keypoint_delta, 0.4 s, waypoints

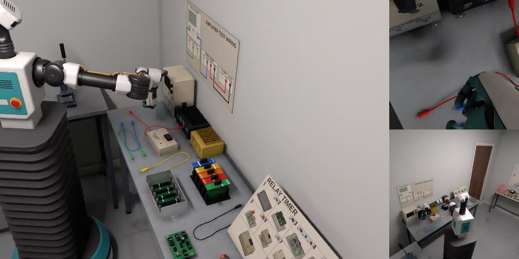R -249 1078 1767, -67 56 49, 48 83 -30, 12, tips 17 28 107, 17 67 108, 7 43 74, -10 40 66, -21 39 59. Base. Camera 1207, 2 58 81, 100 -3 0

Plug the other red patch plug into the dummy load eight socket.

R432528537498465523513469551t499500500i500500500m500500499r500500500l500501499 B500500500
